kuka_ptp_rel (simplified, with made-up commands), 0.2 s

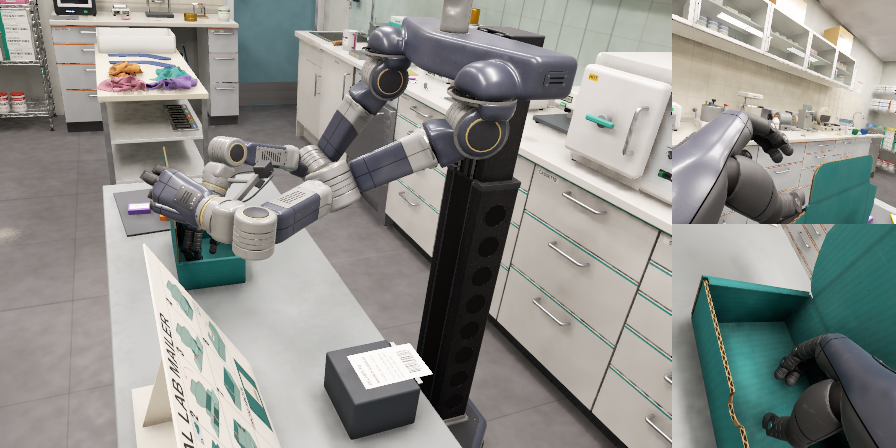R joints 8 37 -34 76 32 -72 -18, 567 -29 878, 0 -1 -100, 72 69 -1, 38, tips 16 21 125, 24 73 125, 7 74 125, -10 40 66, -22 39 60. L joints -17 62 71 66 35 -98 -40, 636 118 1109, 10 -91 -40, -81 16 -57, 38, tips 15 -20 124, 23 -73 125, 6 -73 125, -10 -40 67, -21 -39 59. Torso joints 609. Base. Camera 692 1060 1519, -33 -83 -46, -94 34 7

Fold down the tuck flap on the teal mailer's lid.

R: GRIP(40.2)
R: SET_thumb({thumb_x 0.0, thumb_y -0.8, thumb_z -0.9})
L: GRIP(37.9)
